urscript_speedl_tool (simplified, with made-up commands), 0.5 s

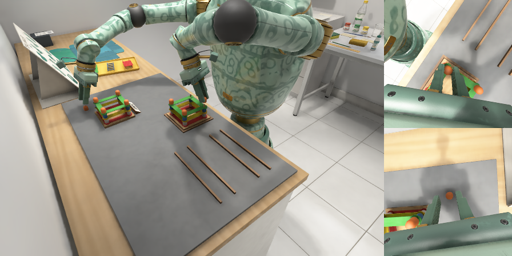R -452 487 801, -27 93 -25, -67 0 74, 32. L 33 444 726, 31 93 -20, -54 0 -84, 17. Base. Camera 550, -1 63 78, 100 2 0

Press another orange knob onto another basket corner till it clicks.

right: speedl(in_tool([-0.020, -0.001, 0.058, 0.00, 0.01, 0.00]), a=5)
right: rq_move(181)
left: speedl(in_tool([-0.011, -0.001, 0.027, 0.00, 0.00, 0.00]), a=5)
left: rq_move(237)
set_base([0.000, 0.000, 0.000])
